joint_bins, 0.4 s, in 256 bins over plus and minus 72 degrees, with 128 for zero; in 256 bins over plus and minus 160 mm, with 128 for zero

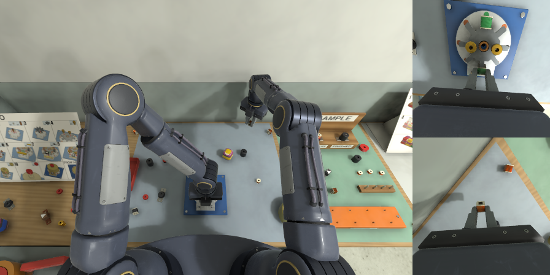R joints -2 74 -10 37 -11 69 42, 678 -207 894, 0 0 -100, -63 -77 0, 18. L joints -18 58 17 119 -69 35 97, 317 2 851, 0 0 -100, 0 -100 0, 18. Torso joints 584. Base. Head 0 52. Camera 49 0 1590, 61 0 -79, 0 -100 0

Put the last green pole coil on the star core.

128 128 128 128 128 128 128 23 129 128 128 127 128 128 127 23 128 128 128 128 128 128
